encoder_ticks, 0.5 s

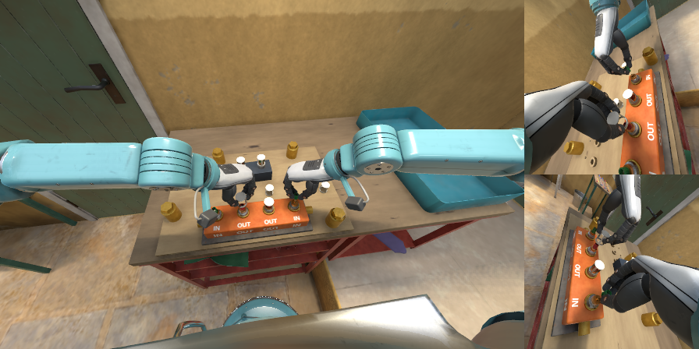R joints 93 61 -96 134 64 -49 25, 400 -138 132, 0 0 -100, 58 82 0, 5, tips 16 36 124, 24 57 125, 6 56 125. L joints 93 34 -93 128 55 -62 50, 400 13 148, 0 0 -100, -61 79 0, 19, tips 16 -28 124, 24 -62 125, 6 -62 126. Torso joints 267. Base. Head -8 51. Camera 159 -10 536, 62 -8 -78, -13 -99 0
3102,2740,952,3569,2780,1492,2336,5,16,36,124,24,57,125,6,56,125,3109,2435,990,3509,2670,1346,2612,19,16,-28,124,24,-62,125,6,-62,126,267,0,0,2048,1962,2630

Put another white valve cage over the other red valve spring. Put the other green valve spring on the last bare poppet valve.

3080,2742,944,3564,2753,1506,2336,0,16,40,123,23,55,125,6,54,124,3070,2433,968,3498,2620,1355,2617,4,17,-35,122,24,-58,124,6,-59,125,267,0,0,2048,1963,2629
